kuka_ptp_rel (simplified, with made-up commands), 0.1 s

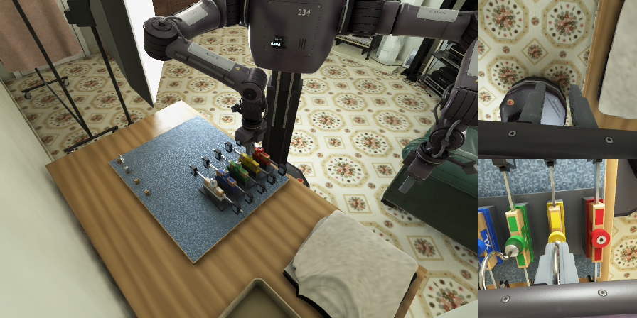R joints 89 26 -111 115 -72 -10 120, 349 -73 883, -1 -1 -100, -85 53 0, 4. L joints 111 75 -127 99 -72 2 -9, 426 431 928, 0 0 -100, 85 -53 0, 29. Torso joints 775. Base. Camera 1007 43 1542, -67 -16 -73, -24 97 0

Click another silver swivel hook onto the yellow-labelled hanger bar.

R: PTP_REL {A1 -0.39, A2 -0.15, A3 -0.22, A4 -0.56, A5 0.33, A6 -0.23, A7 -0.42}
R: GRIP(0.0)
L: PTP_REL {A1 -0.08, A2 -0.19, A3 -0.01, A4 -0.21, A5 0.06, A6 0.12, A7 -0.02}
